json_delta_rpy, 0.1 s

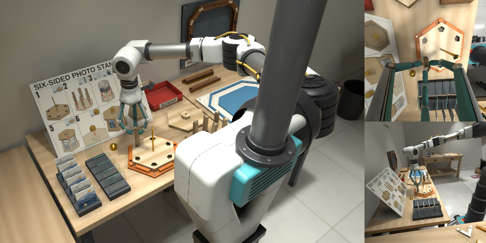R 604 -137 107, -3 -2 -100, -81 58 1, 23, tips 0 -17 199, 16 9 200, -15 9 199. Camera -220 324 937, 59 -49 -64, -62 -78 3

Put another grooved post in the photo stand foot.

{"arm": {"position": {"x": -0.4, "y": -1.0, "z": 14.7}, "rotation": {"roll": 0.0, "pitch": 0.0, "yaw": -0.7}, "grip": 0.14}}
